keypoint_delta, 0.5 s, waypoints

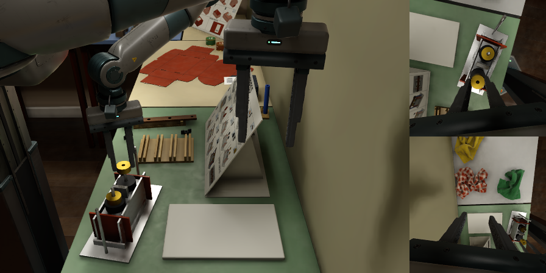R 90 309 482, 0 100 0, -98 0 19, 60. L -222 597 796, 2 100 -3, -95 0 -33, 35. Base. Camera 758, -1 54 84, 100 1 0

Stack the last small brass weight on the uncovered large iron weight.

R500500500 L500536500504499502496500499 B500500500
